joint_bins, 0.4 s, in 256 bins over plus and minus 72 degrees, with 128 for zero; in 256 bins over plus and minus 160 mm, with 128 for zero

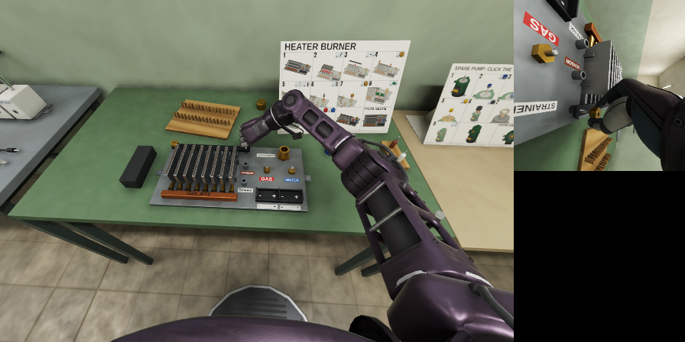R joints 66 12 -64 54 106 -68 -121, 586 68 67, 44 44 -79, -70 71 1, 9, tips 13 24 104, 13 55 105, 5 38 53, -8 34 48, -17 32 46. Torso joints 643. Base. Camera 125 3 535, 59 4 -81, 6 -100 0

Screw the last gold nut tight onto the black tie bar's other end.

127 128 128 129 128 129 128 0 128 128 128 128 128 128 128 128 128 128 128 128 128 128 128 128 128 128 128
